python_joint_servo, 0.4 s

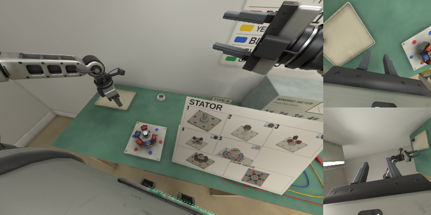R joints 107 59 -104 123 34 8 -26, 436 -25 1219, 34 94 0, 0 0 -100, 50. L joints 98 75 -118 108 -93 63 -7, 401 353 887, 9 -9 -99, -65 -76 0, 36. Torso joints 436. Base. Head 18 51. Camera 112 23 1303, 60 19 -78, 31 -95 0
right.servo_j([1.870, 1.023, -1.807, 2.139, 0.586, 0.140, -0.447])
right.gripper.move(0.050)
left.servo_j([1.706, 1.303, -2.055, 1.890, -1.631, 1.097, -0.118])
left.gripper.move(0.036)
torso.move(0.436)
base.move(0.000, 0.000, 0.000)
head.move(0.313, 0.891)

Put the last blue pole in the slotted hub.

left.servo_j([1.640, 1.246, -1.993, 1.499, -1.523, 1.013, 0.020])
